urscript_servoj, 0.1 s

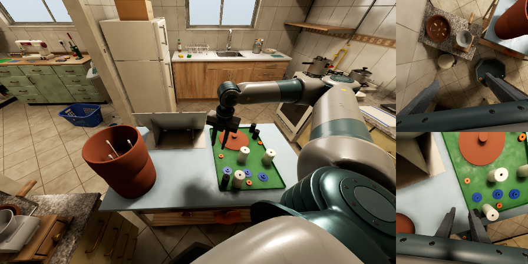R joints 94 70 -95 133 -89 86 118, 435 -341 213, 1 3 -100, -83 -56 -2, 36. L joints 13 122 9 114 128 -96 25, 366 483 501, 0 0 -100, 0 -100 0, 128. Torso joints 819. Base. Head -31 43. Camera 125 -42 689, 63 -37 -68, -51 -86 0
servoj([1.6353, 1.2284, -1.6531, 2.3131, -1.5610, 1.5073, 2.0595]) # right
rq_move(183) # right
servoj([0.2248, 2.1257, 0.1521, 1.9950, 2.2324, -1.6724, 0.4404]) # left
rq_move(0) # left
set_torso([0.819])
set_base([0.000, 0.000, 0.0000])
set_head([-0.5375, 0.7516])

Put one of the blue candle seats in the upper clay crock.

servoj([1.5542, 1.4373, -1.6878, 2.3573, -1.6622, 1.4556, 1.9001]) # right
servoj([0.2230, 2.1260, 0.1523, 1.9953, 2.2315, -1.6716, 0.4406]) # left
set_base([0.000, 0.000, 0.0001])
